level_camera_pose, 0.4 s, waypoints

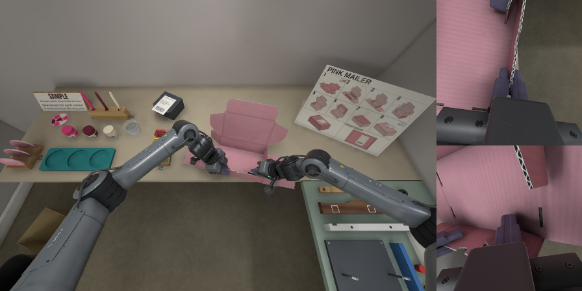R 160 721 248, -45 86 23, 84 50 -20, 0. L 36 704 246, 48 86 -15, -23 -4 -97, 7. Base. Head 0 62. Camera 752, 0 88 47, 100 0 0
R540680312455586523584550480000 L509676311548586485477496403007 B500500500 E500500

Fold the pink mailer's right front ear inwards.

R553680314 L509676311547587485477496403000
